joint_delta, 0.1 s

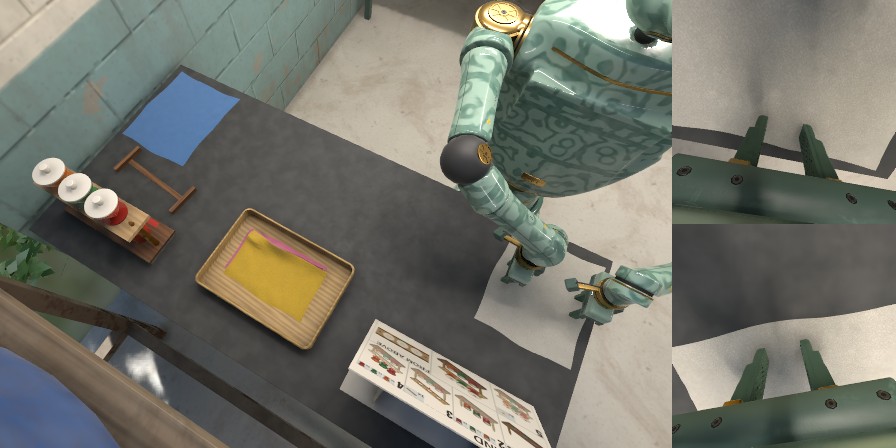R joints 96 -8 -126 91 -108 63 -9, 362 58 26, 0 0 -100, -100 0 0, 39. L joints 24 42 -38 119 90 -128 3, 366 240 27, 1 0 -100, -100 -1 -1, 39. Torso joints 343. Base. Camera 825 -182 1035, -33 -21 -92, -49 87 -2

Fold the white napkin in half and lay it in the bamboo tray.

R493498496494496495501500 L487491509494483504486500
